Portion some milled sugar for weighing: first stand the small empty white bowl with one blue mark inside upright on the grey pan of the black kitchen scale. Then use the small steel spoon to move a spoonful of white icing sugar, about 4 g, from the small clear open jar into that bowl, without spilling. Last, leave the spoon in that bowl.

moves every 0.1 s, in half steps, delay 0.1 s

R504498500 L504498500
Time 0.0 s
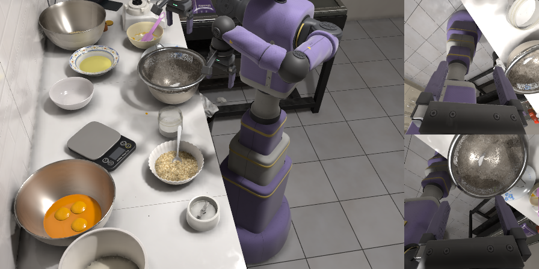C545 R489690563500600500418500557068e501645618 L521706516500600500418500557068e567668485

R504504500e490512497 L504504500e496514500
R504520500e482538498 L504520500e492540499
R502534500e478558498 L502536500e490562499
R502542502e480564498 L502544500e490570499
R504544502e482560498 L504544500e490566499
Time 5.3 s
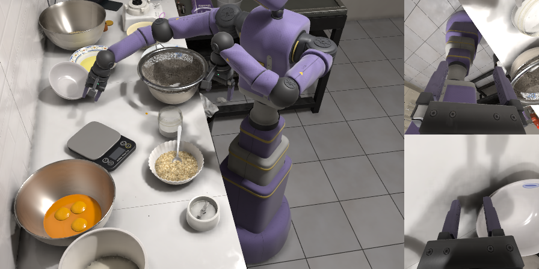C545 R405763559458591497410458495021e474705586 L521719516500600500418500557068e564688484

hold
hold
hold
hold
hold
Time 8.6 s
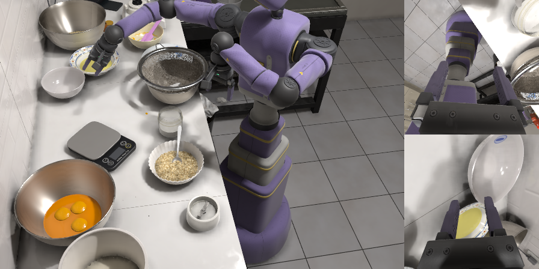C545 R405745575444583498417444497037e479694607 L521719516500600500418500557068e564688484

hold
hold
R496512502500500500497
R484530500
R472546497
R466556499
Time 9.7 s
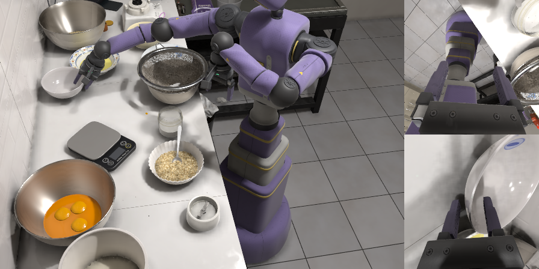C545 R393762574444583497417444497034e474707581 L521719516500600500418500557068e564688484

R512500501
hold
R510494503500500500466
hold
R510496499
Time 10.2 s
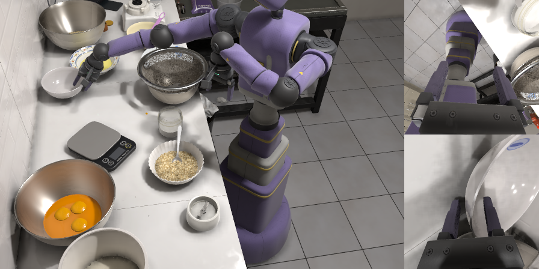C545 R393762574444583498417444497029e474708579 L521719516500600500418500557068e564688484

hold
hold
hold
hold
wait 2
R508484497e500496516 L513498495
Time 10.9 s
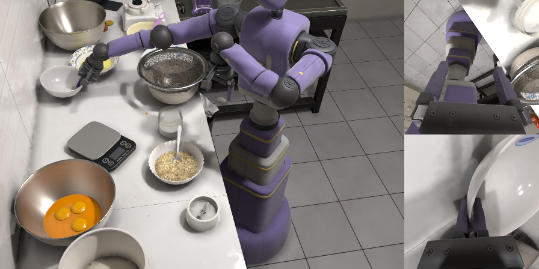C545 R393763574445583498417445497006e474708579 L521719516500600500418500557068e564688484

R511474495e500488540 L523498488e519490488
R517460492e499476550 L540496478e538476478
R521446488500500502500 L556494468
R526438479500498502500 L571492459
R530440467500496500500 L579492452
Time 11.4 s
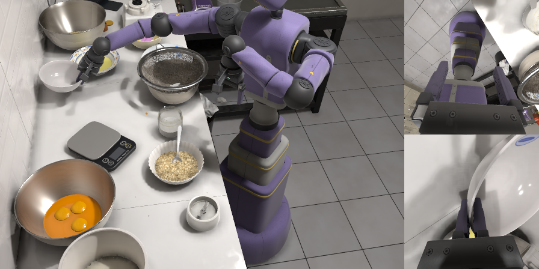C545 R395753572444583498417444497006e474702590 L531718510500600500418500557068e573686479

R533454455500490498500 L586492449e605458479
R538470446500486498500 L586492447e614452488
R545484436500484496500 L586490447
R550496429501480494500 L586490449
R550500427500478496500 L586492449
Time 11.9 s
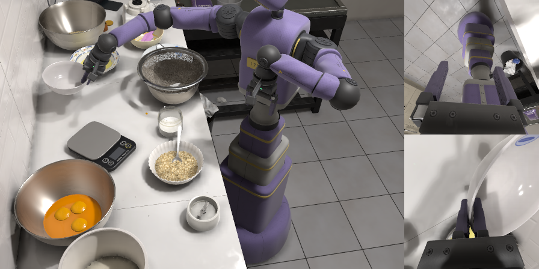C545 R405745557448585493416447487006e475698595 L553716495500600500418499557068e601681474

R550500429500480496500 L584492448
R550500429501480494500 L575492455
R548500427501480494500 L562494464
R546500426500480496500 L545496474
R546500426500480496500 L528498483
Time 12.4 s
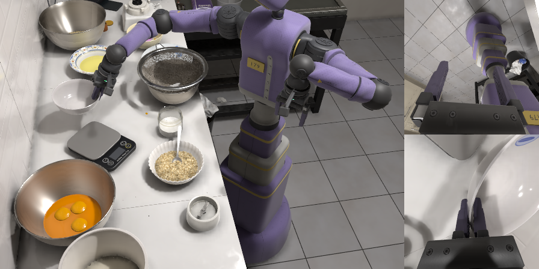C545 R418746537455588485417452470006e474699590 L572714483500600501418499557068e624684479

R546500426501480494500 L515498491
R546500428501480494500
R541500438500482496500
R536498447500484498500
R526496462500488498500
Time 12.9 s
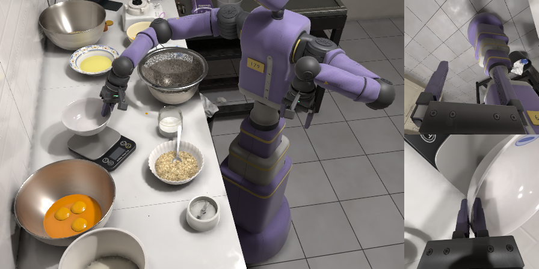C545 R429747518463590479422457454006e473701579 L574714481500600500418500557068e628685480

R516496478500494500500
R509498491500498500500
hold
R502498502498500502500
hold
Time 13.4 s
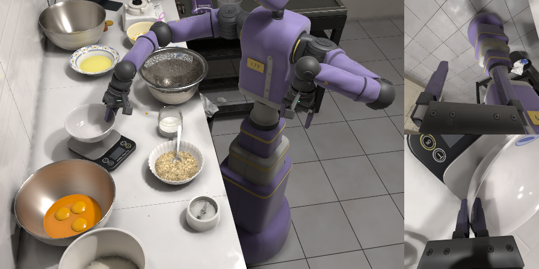C545 R431747513465591478424458451006e473702574 L574714481500600500418500557068e628685480

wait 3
L504498502
R502496502
hold
hold
R502504504
R501514506
R499524506498500502500
